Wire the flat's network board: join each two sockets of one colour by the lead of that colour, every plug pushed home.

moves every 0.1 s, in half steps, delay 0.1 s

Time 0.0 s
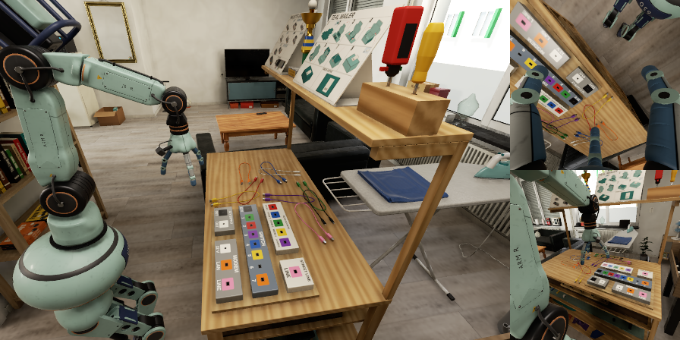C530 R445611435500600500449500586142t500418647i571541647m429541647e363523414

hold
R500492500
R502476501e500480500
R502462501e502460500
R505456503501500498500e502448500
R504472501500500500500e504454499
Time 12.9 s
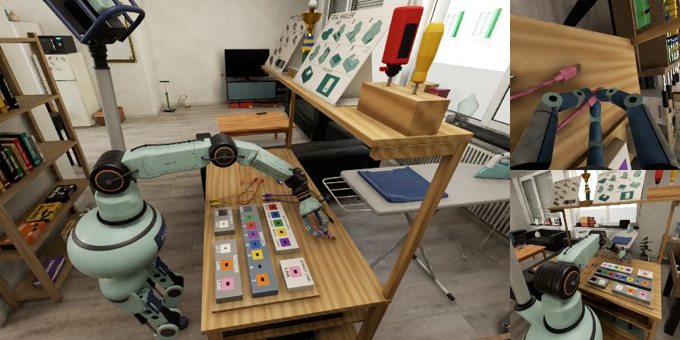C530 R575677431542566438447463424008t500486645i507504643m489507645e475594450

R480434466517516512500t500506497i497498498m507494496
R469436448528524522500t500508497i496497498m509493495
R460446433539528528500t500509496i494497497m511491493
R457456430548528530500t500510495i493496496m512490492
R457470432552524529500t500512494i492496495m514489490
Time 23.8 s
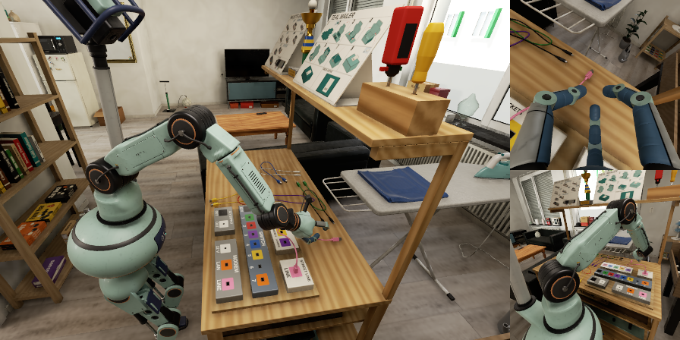C530 R566659414573557538539510409029t500477646i519511646m480511646e464558407

R521516528461490480500
R523518528461490482500
R523522529459490485500
R525526529460490487500
R525530527465490490500
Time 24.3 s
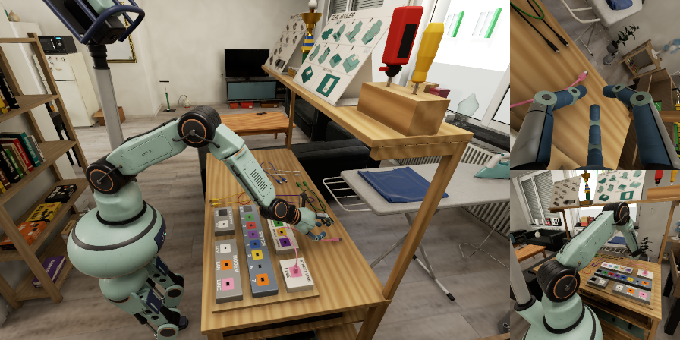C530 R572665422579557524546471416029t500477646i519511646m480511646e467562416

R523538521474492494500
R523542517485494497500
R515536513494496499500
R510528508
R505516503
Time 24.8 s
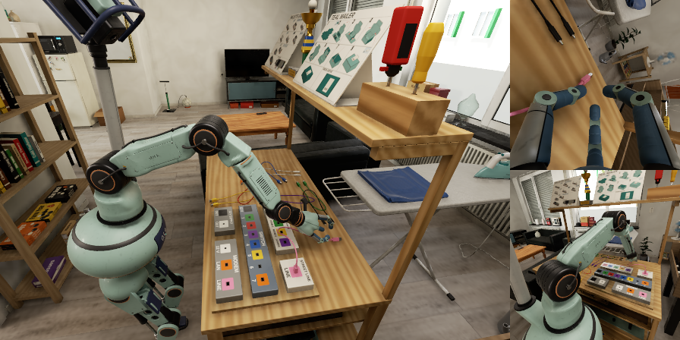C530 R577675426579557521550459423029t500477646i519511646m480511646e472571419

R502508501
R502502500
hold
hold
hold
R510508506500502500500
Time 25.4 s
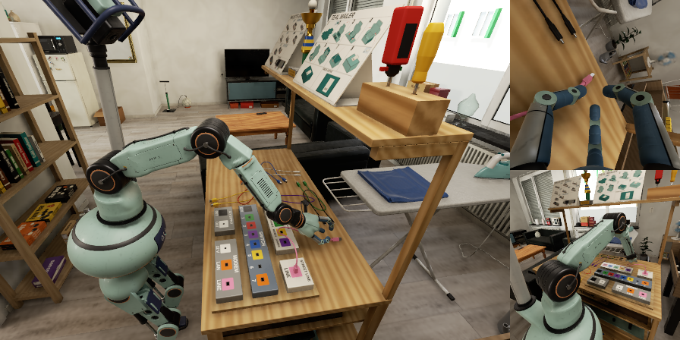C530 R577676426579557521550459423029t500477646i519511646m480511646e472572419

R520516514500506500500
R527524518500510500500
R531524517500510500500
R532528515498508500500
R529528512500508498500
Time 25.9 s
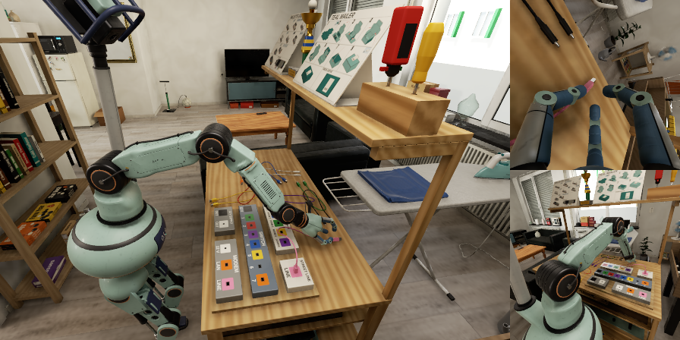C530 R584681430580557516545459420029t500477646i519511646m480511646e475580423

R522524507
R515516505
R508508500
hold
hold
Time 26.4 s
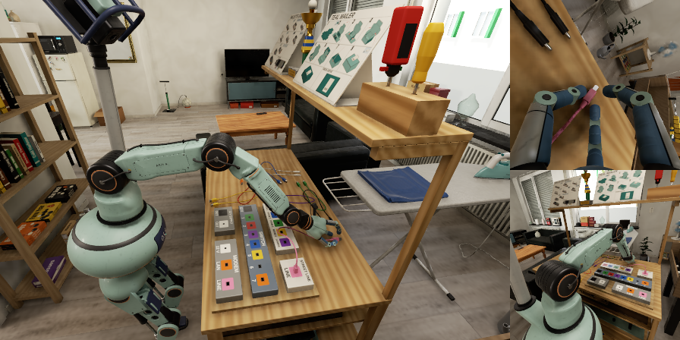C530 R588686431581557513542459419029t500477646i519511646m480511646e477586424

hold
R500504500500500502500
R500508500
R500508500
R500508500
R502508500
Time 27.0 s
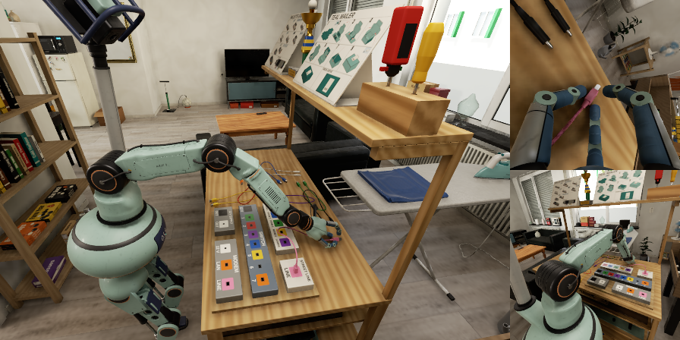C530 R588687431581558513543459419029t500477646i519511646m480511646e477587424

R506508499
R508508498
R504512499
R500500500t500499501
hold
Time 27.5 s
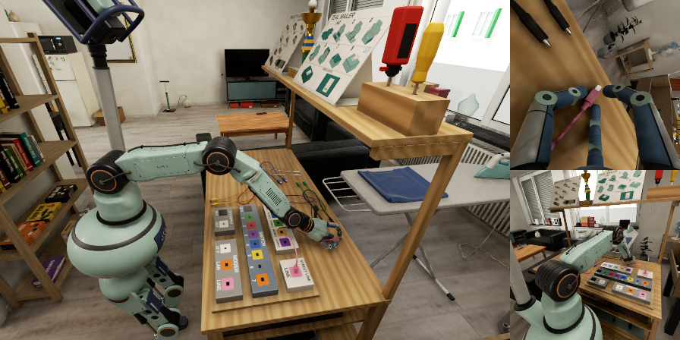C530 R589688431581557514542459419028t500479645i519511646m481512646e477589424

hold
Rt500499501
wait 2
R502504500t500501500i498499500m502499500
R502508500t500505498i494497498m506497498
R500508500t500506498i493496497m507496497
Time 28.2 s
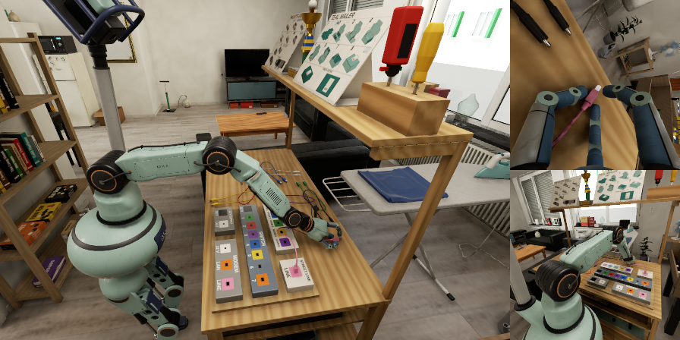C530 R589688431581557514542459419024t500480646i517510646m483510646e478589424

hold
Rm504497498
Rt500502500i498499500
hold
Rt500500501i501500501m500499501
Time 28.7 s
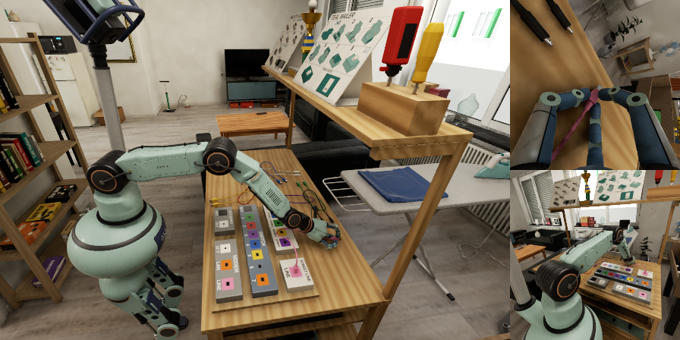C530 R589689431581557514543459419013t500485645i512507644m487508644e478590424

hold
Ri501500501m501499501
R502496500t500501500
R502488500i499500500m502499499
R500476500
